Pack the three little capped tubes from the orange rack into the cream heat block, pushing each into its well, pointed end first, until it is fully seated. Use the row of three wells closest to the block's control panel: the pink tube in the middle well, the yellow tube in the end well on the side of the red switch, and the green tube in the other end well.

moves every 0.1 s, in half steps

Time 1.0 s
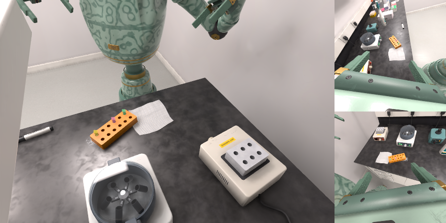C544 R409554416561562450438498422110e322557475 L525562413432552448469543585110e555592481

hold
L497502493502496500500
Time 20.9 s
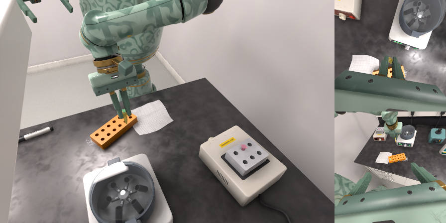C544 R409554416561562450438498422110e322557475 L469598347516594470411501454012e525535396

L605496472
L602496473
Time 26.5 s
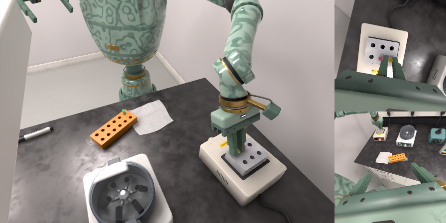C544 R409554416561562450438498422110e322557475 L540611325516594470411501454022e551542410

hold
hold
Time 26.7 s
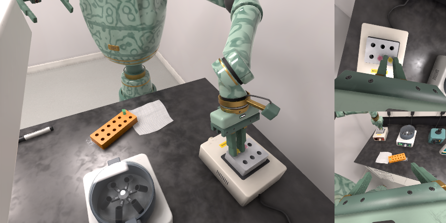C544 R409554416561562450438498422110e322557475 L540611325517594470411502454017e551542410

L500494500
L500480502
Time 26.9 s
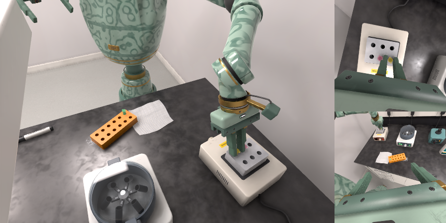C544 R409554416561562450438498422110e322557475 L540611325517594470411502454017e551542410

L490464508
L463456524502500502500
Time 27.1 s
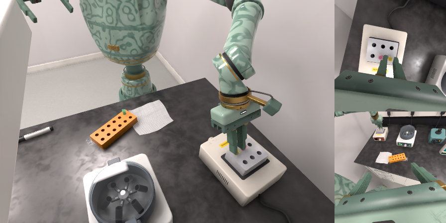C544 R409554416561562450438498422110e322557475 L539607326517594470411502454017e552541411

L436460539
L420480551
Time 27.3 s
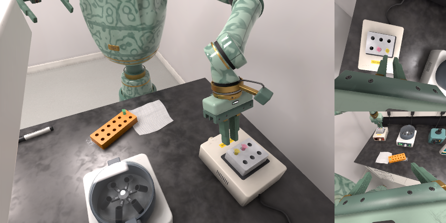C544 R409554416561562450438498422110e322557475 L533603330517594470411501454017e553539412

L411498557502500500509
L406506561
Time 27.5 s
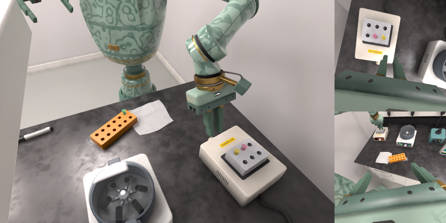C544 R409554416561562450438498422110e322557475 L523602336517594470411501454021e554538413

L404510560504500503500
L404510560
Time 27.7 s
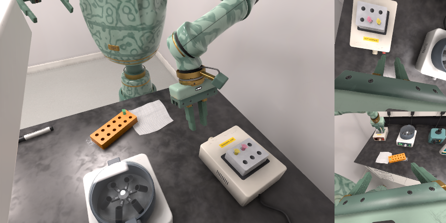C544 R409554416561562450438498422110e322557475 L514603343516594471411501454026e553539412

L404510562e477496480
L404510562502502500500
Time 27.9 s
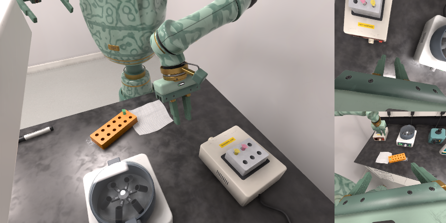C544 R409554416561562450438498422110e322557475 L503604349516594471411501454026e551538410

L406510561
L408510561
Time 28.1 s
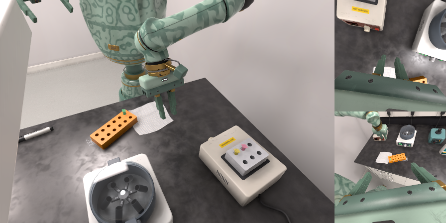C544 R409554416561562450438498422110e322557475 L493605356516595471411501455026e547538408

L406510561502500502500
L406510559504500503500
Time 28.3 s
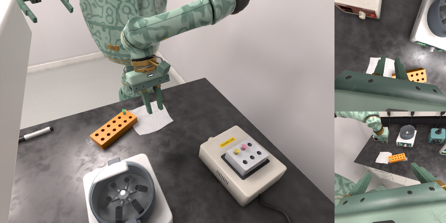C544 R409554416560562450438498422110e322557475 L484606363515595471411501455026e542539404

L406512559
L408516559
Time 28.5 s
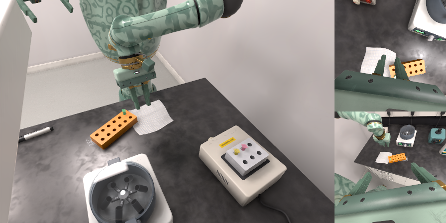C544 R409554416560562450438498422110e322557475 L474607369515595473411501455026e536540400

L413524556
L424536550502502500500
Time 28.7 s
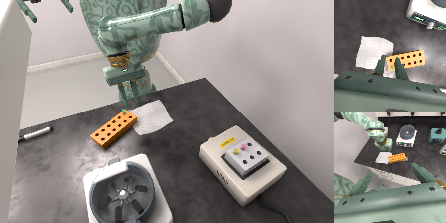C544 R409554416560562450438498422110e322557475 L464610376514595473411501455026e528542397

L443544537e442526484
L470542521e467520492
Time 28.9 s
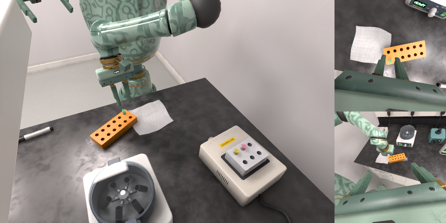C544 R409554416561562450438498422110e322557475 L457615380514595473411501455026e521545395

L488532510
hold
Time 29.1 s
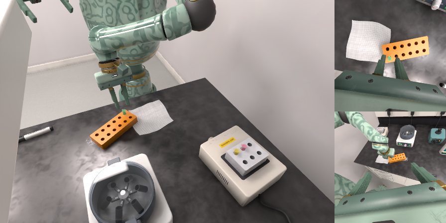C544 R409554416561562450438498422110e322557475 L456619381514595473410501455026e519547395

hold
L500500500
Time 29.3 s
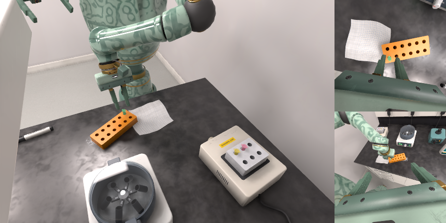C544 R409554416561562450438498422110e322557475 L456619381514595473410501455026e519547395

hold
hold
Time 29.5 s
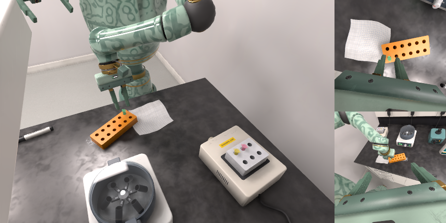C544 R409554416561562450438498422110e322557475 L456619381514595473410501456026e519547395

hold
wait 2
L502508502
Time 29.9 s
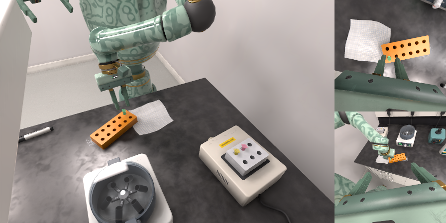C544 R409554416561562450438498422110e322557475 L456619381514595473410500456026e519547395

L502518502500500502500
L502522502
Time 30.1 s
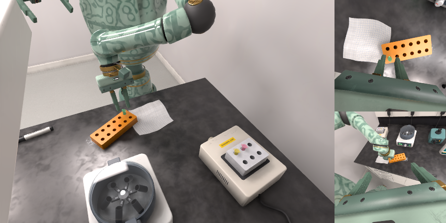C544 R409554416561562450438498422110e322557475 L456622381513595473410500456026e519549395

L502522502
L500518502
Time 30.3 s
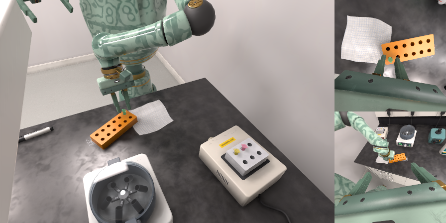C544 R409554416561562450438498422110e322557475 L456624381513595473410500456026e519550395

L500512500
L500506500
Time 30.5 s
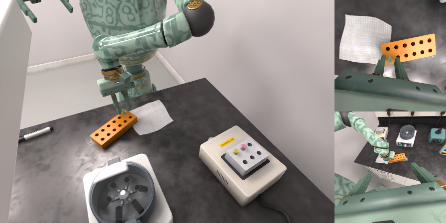C544 R409554416561562450438498422110e322557475 L456625381513595473410500456026e519551395

hold
hold
L500498502500500500482
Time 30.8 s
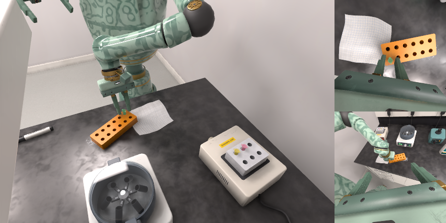C544 R409554416561562450438498422110e322557475 L456625381513595473410500456026e519551395

hold
L500500500
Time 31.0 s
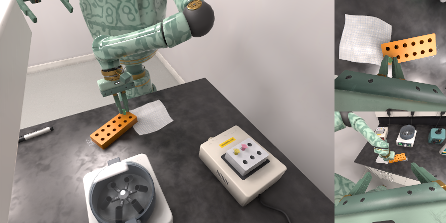C544 R409554416561562450438498422110e322557475 L456625381513595473410500456012e519551395

hold
hold
hold
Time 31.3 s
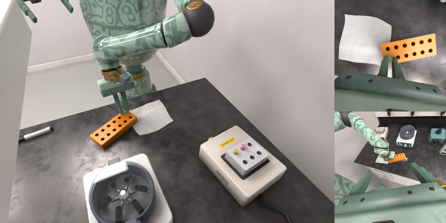C544 R409554416561562450438498422110e322557475 L456625381513595473410500456012e519551395

L500482502
L502462500
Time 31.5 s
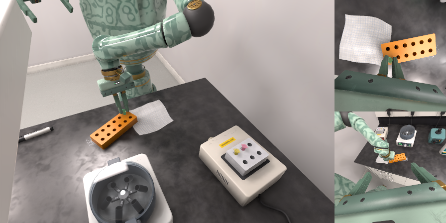C544 R409554416561562450438498422110e322557475 L456624381513595473410500456012e519551395

L504438499
L511420496
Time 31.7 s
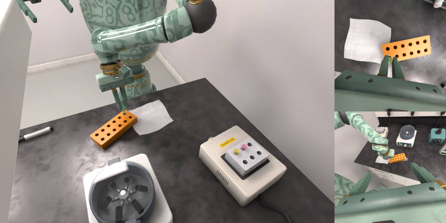C544 R409554416561562450438498422110e322557475 L456618381513595473410499456012e520547395

L529414487
L549420476
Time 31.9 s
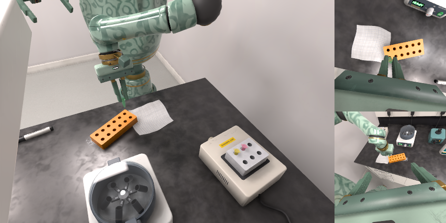C544 R409554416561562450438498422110e322557475 L459609380513595473410500456012e524541396

L569438465
L584456460500498500500
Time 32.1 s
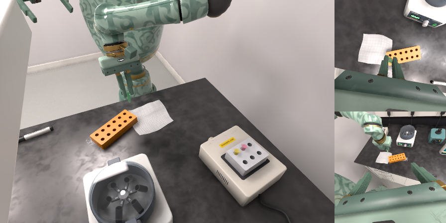C544 R409554416561562450438498422110e322557475 L466601376513595473410500456012e531537398

L591474457
L593486456
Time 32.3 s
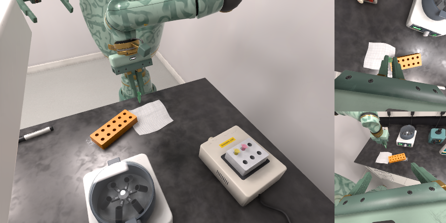C544 R409554416561562450438498422110e322557475 L476598371513595473411500455012e540536402

L594494454
L595496454
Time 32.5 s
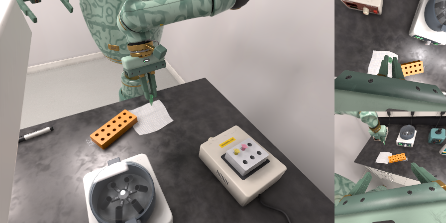C544 R409554416561562450438498422110e322557475 L486598366513595473411500455012e546536407

L595496454
L593494456500500500500
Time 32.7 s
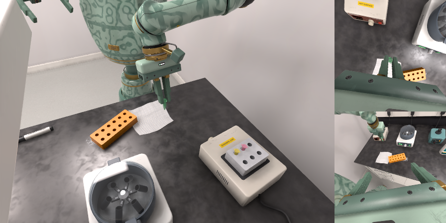C544 R409554416561562450438498422110e322557475 L496597361513596474411500455012e552536411

L594494454
L594496454
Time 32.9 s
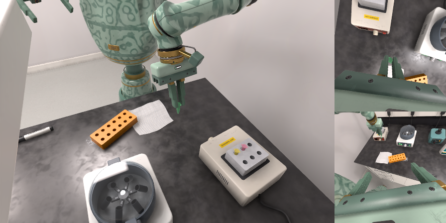C544 R409554416561562450438498422110e322557475 L506597355513596474411500455012e556536415

L595496454
L593496456
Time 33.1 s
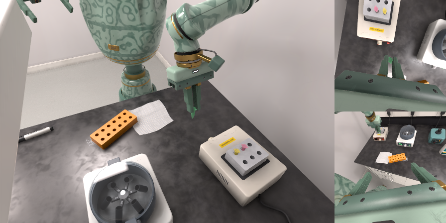C544 R409554416561562450438498422110e322557475 L516597350513596474411500455012e559537418

L593496456e512492512
L595496454e506496509
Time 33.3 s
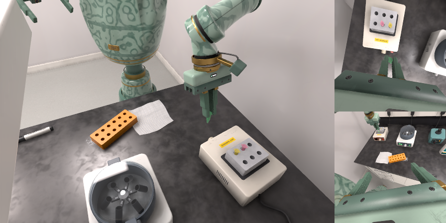C544 R409554416561562450438498422110e322557475 L526596345513596474411500455012e560536419

L594494454498498500500e503500505
L593500456
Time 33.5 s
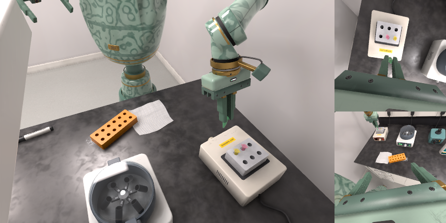C544 R409554416561562450438498422110e322557475 L536596339513596474411500455012e560536420

L582510462
L566522469
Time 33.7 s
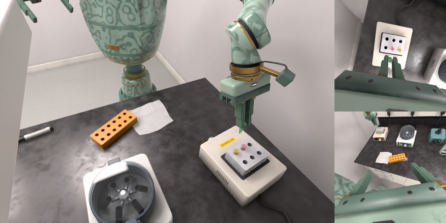C544 R409554416561562450438498422110e322557475 L546597335513596475411500454012e560537419

L538528480498500498500
L516528491
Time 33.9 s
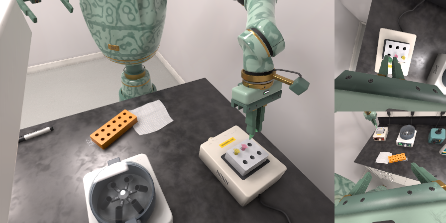C544 R409554416560562450438498422110e322557475 L551600332514596474411500454012e559538418

L505516497
hold
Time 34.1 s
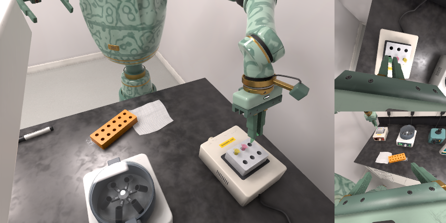C544 R409554416561562450438498422110e322557475 L551602332514596474411501454012e558538417

L498500502
hold
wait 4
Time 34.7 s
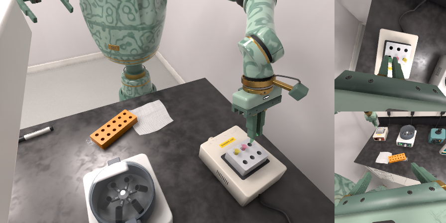C544 R409554416561562450438498422110e322557475 L551602332514596474411501454012e558539417

L498502502
L498506502
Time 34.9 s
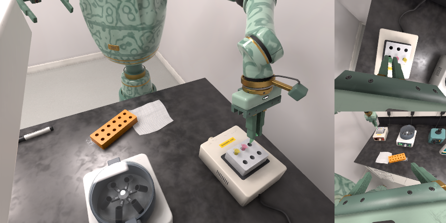C544 R409554416561562450438498422110e322557475 L551603332514596474411501454012e558539417

L500508502
L500510500
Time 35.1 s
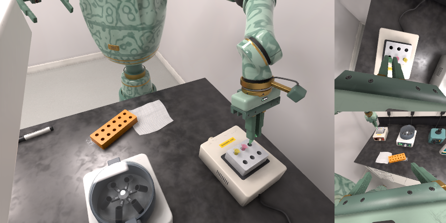C544 R409554416561562450438498422110e322557475 L551604332514596474411501454012e558539417

L500510500
L500510500
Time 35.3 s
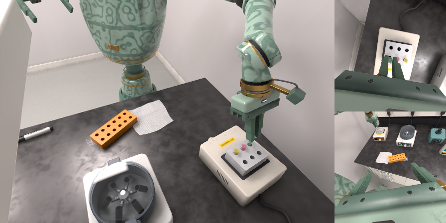C544 R409554416561562450438498422110e322557475 L551605332514596474411501454012e558539417

L500510500
L500510502
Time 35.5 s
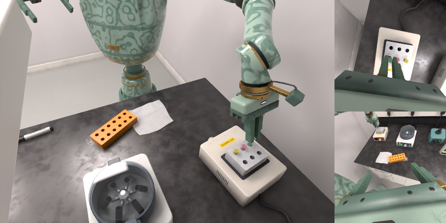C544 R409554416561562450438498422110e322557475 L551606332514596474411501454012e558540417

L500510502
L500512502
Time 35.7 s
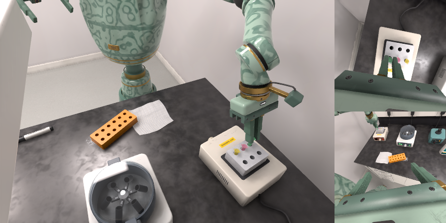C544 R409554416561562450438498422110e322557475 L551607332514595474411501454012e558540417

L500512500
L500512500
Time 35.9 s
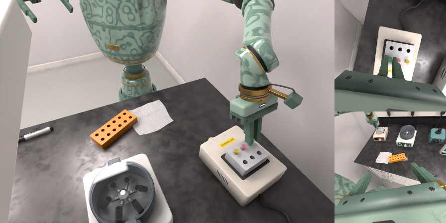C544 R409554416561562450438498422110e322557475 L551608332514596474411501455012e557540417

L500514502
L500514502
